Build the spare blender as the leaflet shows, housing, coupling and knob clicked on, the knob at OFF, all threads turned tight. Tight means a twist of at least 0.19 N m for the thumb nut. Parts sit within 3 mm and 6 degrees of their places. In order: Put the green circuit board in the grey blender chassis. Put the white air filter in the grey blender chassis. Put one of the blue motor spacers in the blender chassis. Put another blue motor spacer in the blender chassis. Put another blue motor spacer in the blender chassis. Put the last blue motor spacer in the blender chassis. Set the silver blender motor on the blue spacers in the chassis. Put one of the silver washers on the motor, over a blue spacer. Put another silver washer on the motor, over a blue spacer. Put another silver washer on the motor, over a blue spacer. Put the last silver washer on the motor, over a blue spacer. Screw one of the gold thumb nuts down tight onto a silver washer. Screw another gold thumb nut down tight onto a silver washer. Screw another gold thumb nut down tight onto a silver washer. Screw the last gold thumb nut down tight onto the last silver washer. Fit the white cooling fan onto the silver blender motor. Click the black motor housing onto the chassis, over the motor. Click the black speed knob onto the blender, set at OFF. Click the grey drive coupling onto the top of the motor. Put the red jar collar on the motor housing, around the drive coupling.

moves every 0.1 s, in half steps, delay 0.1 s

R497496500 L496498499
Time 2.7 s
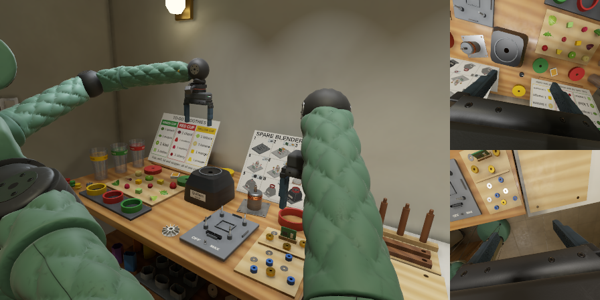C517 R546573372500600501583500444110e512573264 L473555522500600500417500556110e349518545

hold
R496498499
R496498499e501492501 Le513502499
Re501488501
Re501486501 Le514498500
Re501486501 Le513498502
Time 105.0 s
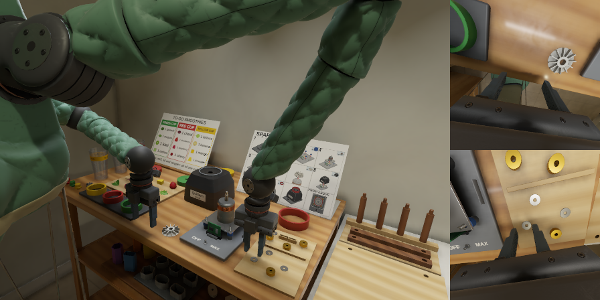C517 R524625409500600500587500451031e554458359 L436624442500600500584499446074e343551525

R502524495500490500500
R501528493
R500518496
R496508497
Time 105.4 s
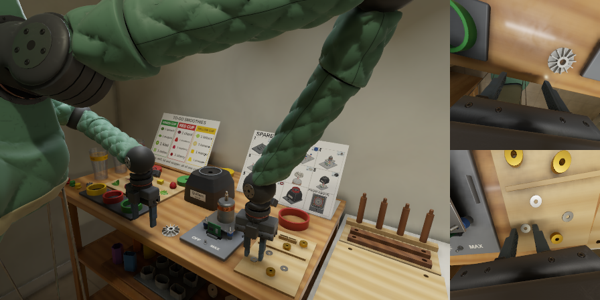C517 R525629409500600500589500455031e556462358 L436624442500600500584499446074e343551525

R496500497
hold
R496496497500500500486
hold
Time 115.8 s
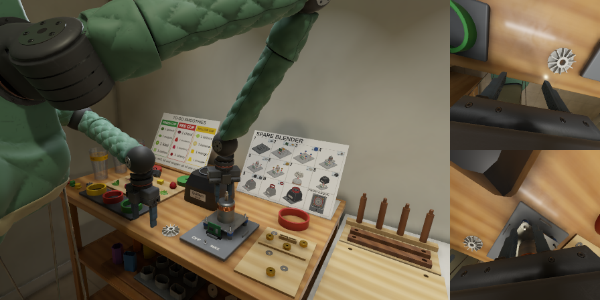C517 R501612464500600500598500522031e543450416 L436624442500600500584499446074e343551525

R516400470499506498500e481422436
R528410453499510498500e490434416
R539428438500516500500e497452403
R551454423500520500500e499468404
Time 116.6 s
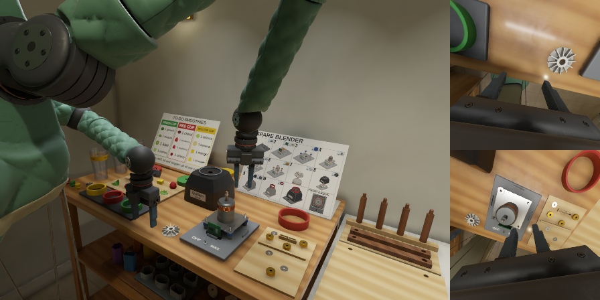C517 R518589440499600501600501501031e538425380 L436624442500600500584499446074e343551525

R558500406499524498500e490484453
R558498406499522498500e489486459
R558500409499522498500e492492462
R558512411497522499500e501506466
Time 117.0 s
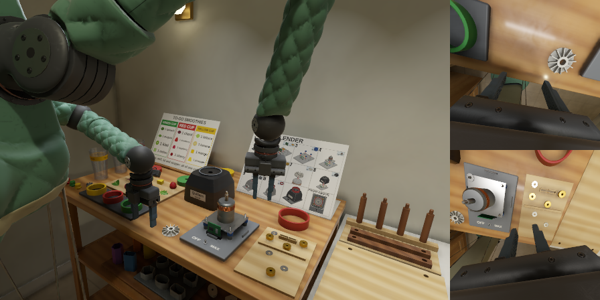C517 R531589421500600501599500484031e535420367 L436624442501600500584499446074e343551525

R553532418497520499500e518526478
R544558431500518500500e537550493
R534580447500514500500e551574504
R521592465499508498500e559594502
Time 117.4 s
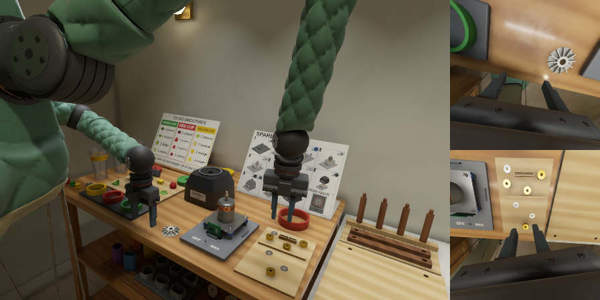C517 R542598405500600501595501470031e536422362 L436624442501600500584499446074e343551525

R511590477499504498500
R503578487499502498500
R498564492
R496552496
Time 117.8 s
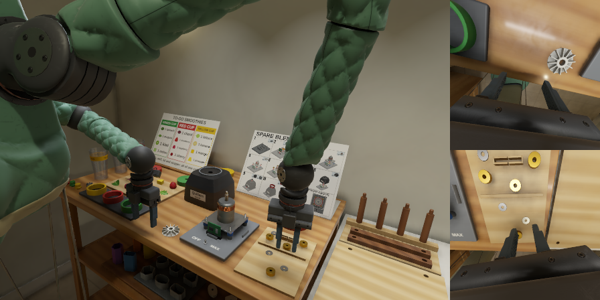C517 R545617401500600500594500467031e547440359 L436624442500600500584499446074e343551525

R495538498
R497524499
R498512501
R497504499
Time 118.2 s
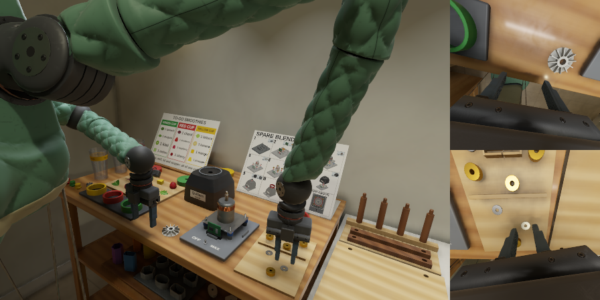C517 R545625401500600500594500467031e551451355 L436624442501600500584499446074e343551525

hold
hold
hold
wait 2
R496502497500510500500
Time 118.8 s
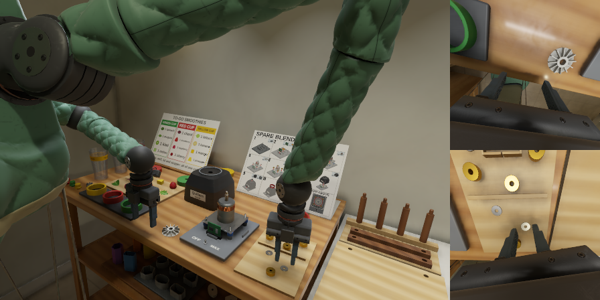C517 R545625401500600500594500467031e552452355 L436624442500600500584499446074e343551525

R496508496500518500500
R496518496500524500500
R496524493502524499500
R497520495502516499500
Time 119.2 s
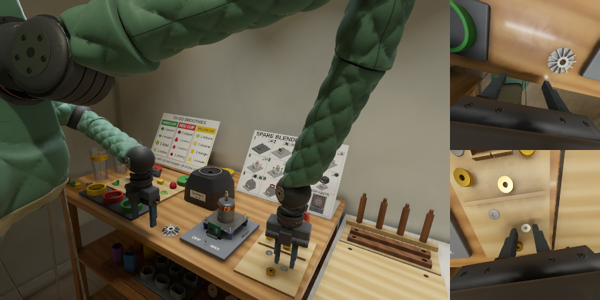C517 R545628401500600500589500455031e552455353 L436624442501600500584499446074e343551525

R496512497
hold
hold
hold
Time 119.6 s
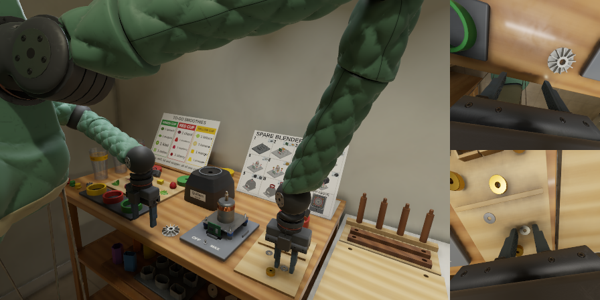C517 R545631400500600501587500451031e553459350 L436624442500600500584499446074e343551525

R496498497500500500486
hold
hold
hold
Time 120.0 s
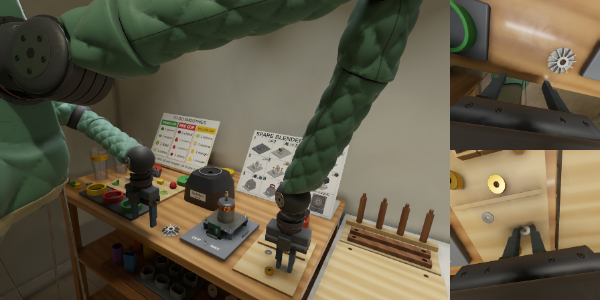C517 R545631400500600500587500451021e554459350 L436624442500600500584499446074e343551525

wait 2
R497484499
R496468500
R496440500
R494414501
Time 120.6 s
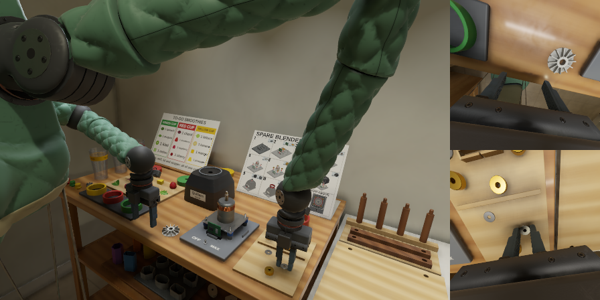C517 R545628400500600500587500451021e553456351 L436624442500600500584499446074e343551525

R488398504
R481394507e454398543
R472394516
R462404523500502500500
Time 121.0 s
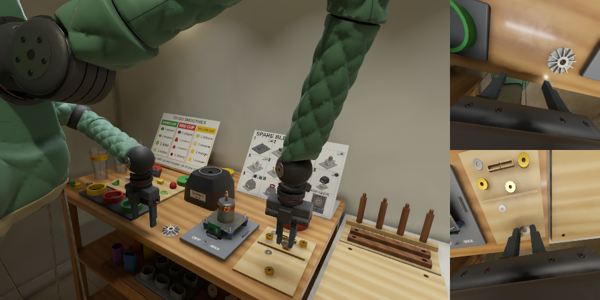C517 R543609402500600501587500451021e544435357 L436624442501600500584499446074e343551525

R444422537
R430446548e486476516
R419470558500502500500e506506521
R415490562e526534521
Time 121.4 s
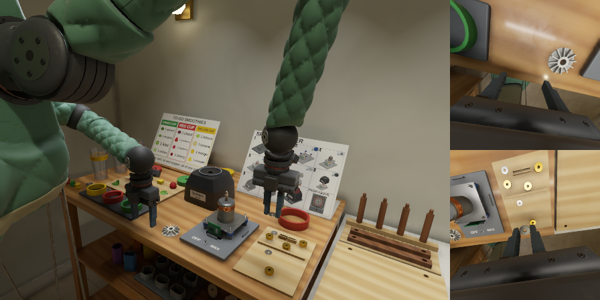C517 R533592409500600500587500450021e535420360 L436624442501600500584499446074e343551525

R413498563501502502500e535552516
R409498565501502502500e540560518
R410498562500504500500e543568523
R412498561e546576529
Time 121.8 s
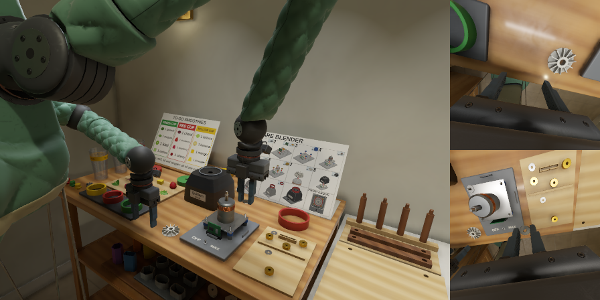C517 R515591423500600500586500448021e540428363 L436624442500600500584499446074e343551525

R414504561e548584534
R419510558503502501500e545592542
R435524545e543596541
R453534532e540604527
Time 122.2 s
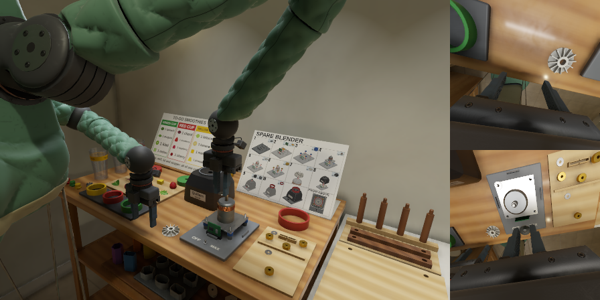C517 R498593436501600500585499447021e549444370 L436624442501600500584499446074e343551525

R465540524e532594529
R469548518e524576544
R476556514500502500500e511544575
R482562509e495516603
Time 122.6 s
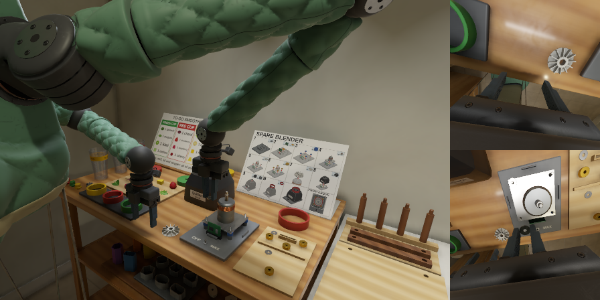C517 R490601442500600500584500446021e556462377 L436624442500600500584499446074e343551525

R489558505e489504599
R494546501e496512560
R496530497e500520531
R498516496e502514517
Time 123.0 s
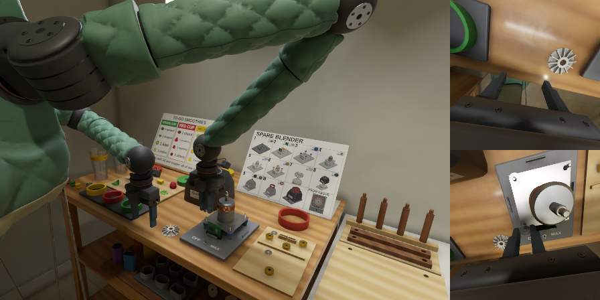C517 R488614444500600500584499446021e555465393 L436624442501600500584499446074e343551525

Re500504513
R498500496
hold
hold
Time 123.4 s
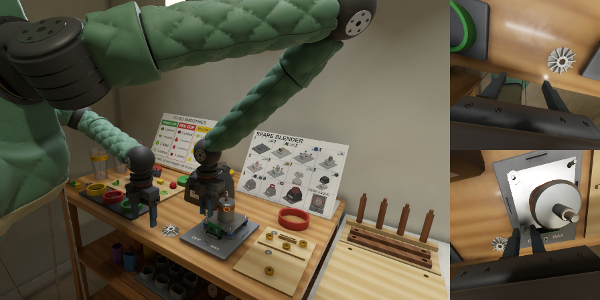C517 R488616444500600500584500446021e555468394 L436624442500600500584499446074e343551525

hold
hold
R499496498
hold
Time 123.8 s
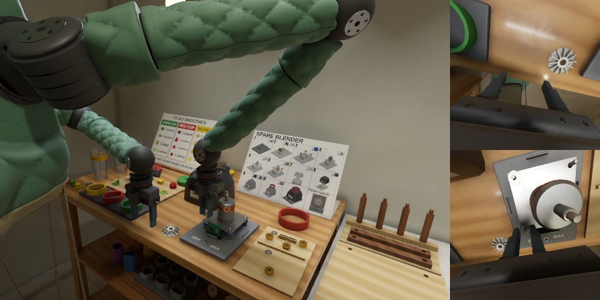C517 R488616444500600500584500446021e555468394 L436624442501600500584499446074e343551525

R499498498
hold
hold
hold
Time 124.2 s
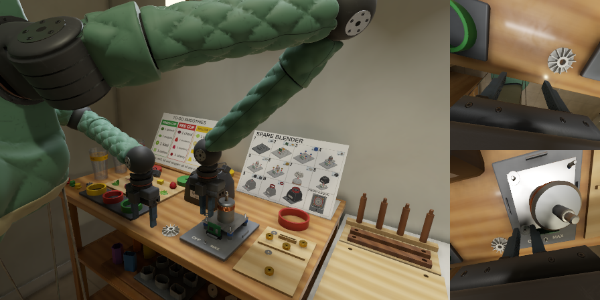C517 R488616444500600500584500446021e555467394 L436624442500600500584499446074e343551525

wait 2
R496498497
R496502496
R496506496
R496508497
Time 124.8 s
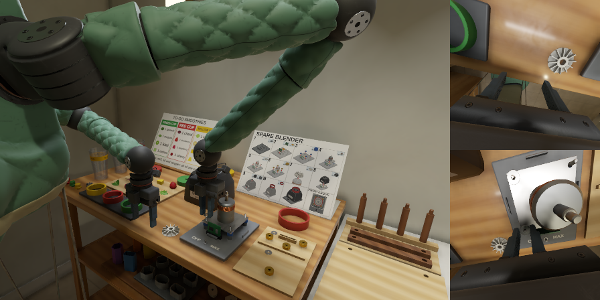C517 R488617444500600500584500446021e555468394 L436624442500600500584499446074e343551525

R496508497
R496508497
R497508499
R497508499
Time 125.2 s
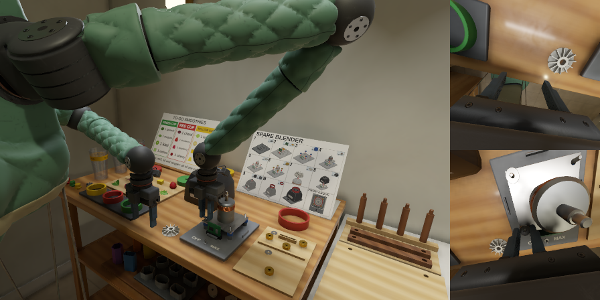C517 R488619444500600500584500446021e556470395 L436624442501600500584499446074e343551525

R497508499
R497508499
R497504499
hold
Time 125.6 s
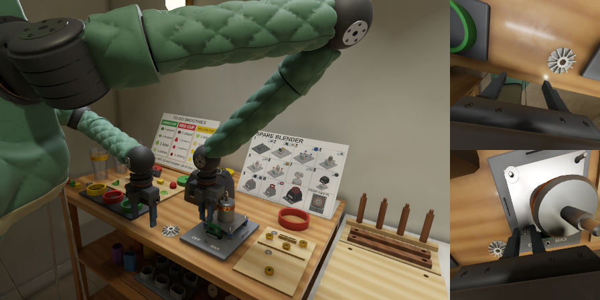C517 R488621444500600500584500446021e556472396 L436624442500600500584499446074e343551525

hold
R497500499500500500510
R497500499500500500509
hold
hold
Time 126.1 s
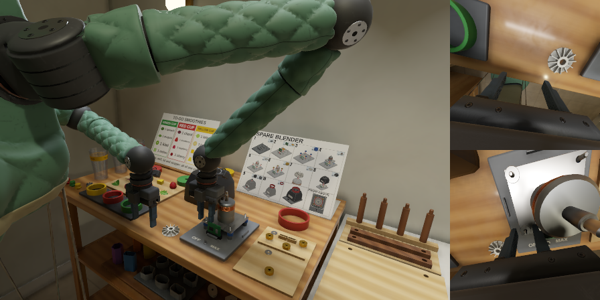C517 R487621444500600500584500446031e556472397 L436624442501600500584499446074e343551525

R498492496
R498482496
R498458496
R498432496e489442479
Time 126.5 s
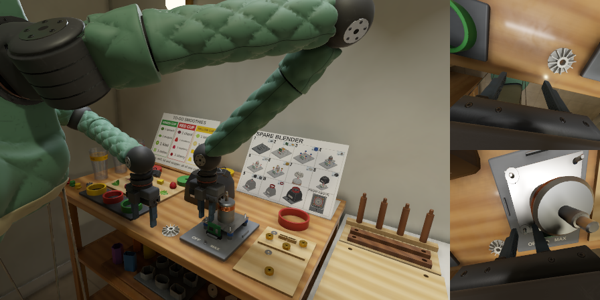C517 R488619444500600500584500446030e556471396 L436624442500600500584499446074e343551525

R502414495e483422470
R509412491e471402481
R514420488e466396486
R530428480500498500500e448376499
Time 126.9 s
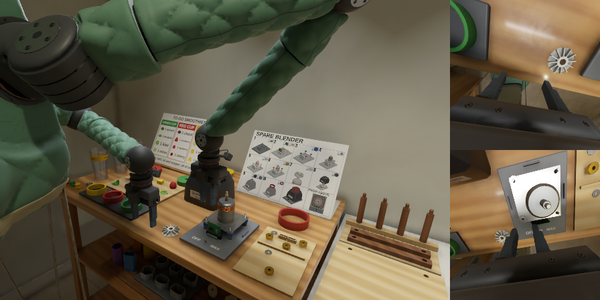C517 R489603443500600500584500446030e553456388 L436624442501600500584499446074e343551525

R552434470e437366494
R570450461499500498500e454406460
R581476451e475450445
R589494445e480462461
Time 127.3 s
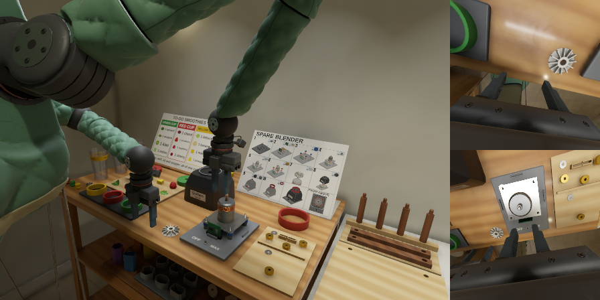C517 R501591436500600501584500446030e542432381 L436624442501600500584499446074e343551525

R597498443e477462480
R594500447e481468489
R592502448e486480489
R581520451e505508493
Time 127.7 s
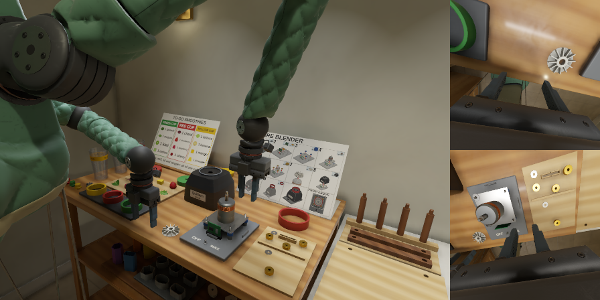C517 R521591425500600501584501446030e537422373 L436624442500600500584499446074e343551525

R570550456e532546497
R552578465e554582500
R534594479e563604496
R518594487e560612490
